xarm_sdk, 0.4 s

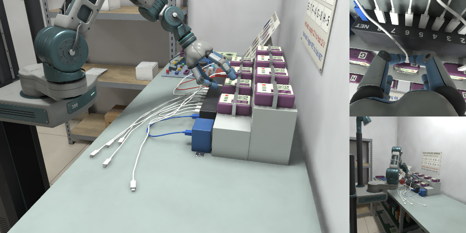R 604 204 924, 64 -5 -77, 48 81 34, 74, tips 0 -19 157, 16 0 156, 0 73 161, -79 0 161. Base. Camera 743 -795 1276, -26 86 -44, 96 28 -1
arm.set_servo_cartesian([603.7, 204.3, 924.3, 155.9, 32.8, 135.7])
arm.set_gripper_position(391)
arm.move_thumb(0.0, -19.5, 156.9)
arm.move_index(16.3, 0.0, 156.2)
arm.move_middle(0.0, 73.2, 160.8)
arm.move_ring(-78.9, 0.0, 160.5)
base.move(0.0, 0.0, 0.0)

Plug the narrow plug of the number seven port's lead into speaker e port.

arm.set_servo_cartesian([608.1, 204.3, 927.3, 155.3, 33.0, 135.3])
arm.set_gripper_position(309)
arm.move_thumb(0.0, -2.6, 148.7)
arm.move_index(-7.0, 0.0, 142.1)
arm.move_middle(0.0, 73.3, 160.7)
arm.move_ring(-79.3, 0.0, 160.4)
